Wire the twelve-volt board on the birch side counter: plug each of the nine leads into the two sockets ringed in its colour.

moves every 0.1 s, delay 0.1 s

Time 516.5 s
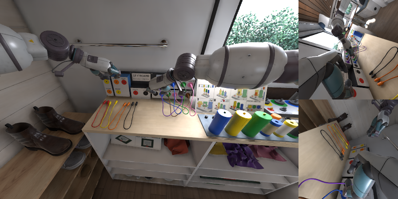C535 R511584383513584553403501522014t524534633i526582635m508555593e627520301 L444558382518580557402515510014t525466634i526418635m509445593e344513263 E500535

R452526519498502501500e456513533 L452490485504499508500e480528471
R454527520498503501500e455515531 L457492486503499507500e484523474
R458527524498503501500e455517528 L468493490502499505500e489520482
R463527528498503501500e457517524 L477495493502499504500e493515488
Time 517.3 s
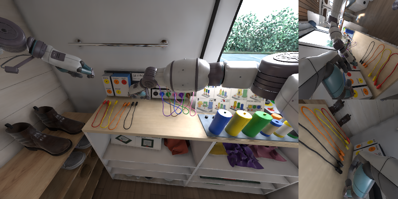C535 R482604403515588546404501530014t524534633i526582635m508555593e597531320 L418552374506577564400501509014t525466634i526418635m509445593e335526248 E500535

R501503507
R501501503
L500500500
hold
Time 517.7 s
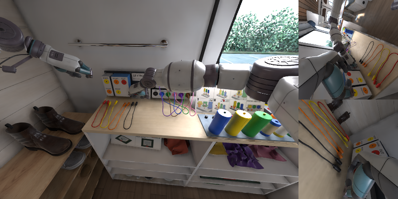C535 R482605405514587546404500530014t524534633i526582635m508555593e596532320 L418552374506577564400500509014t525466634i526418635m509445593e335525249 E500535

hold
hold
R499508500500501500500
R498515499e498506501
R498519498e496507502
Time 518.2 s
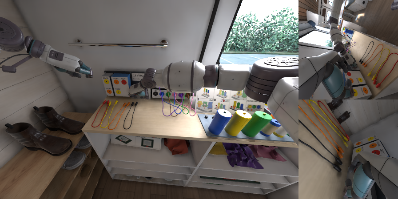C535 R482607405515587546405500530014t524534633i526582635m508555593e596533320 L418552374506577564400500509014t525466634i526418635m509445593e335525249 E500535

R498515498
R497510493
R496505487
R495502483
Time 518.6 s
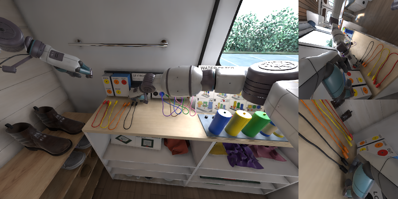C535 R481612403515587546405500530014t524534633i526582635m508555593e595536321 L418552374506577564400500509014t525466634i526418635m509445593e335525249 E500535

R495501482
R494501481
R494501482
R494501482e500498500
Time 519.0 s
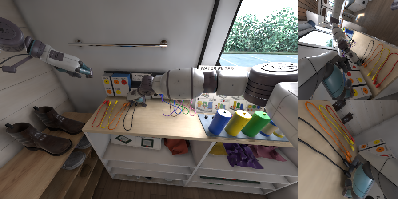C535 R479612396515587546405500530014t524534633i526582635m508555593e597537320 L418552374506577564400500509014t525466634i526418635m509445593e335525249 E500535

R495501483i500501500
R497501489
hold
R501501504
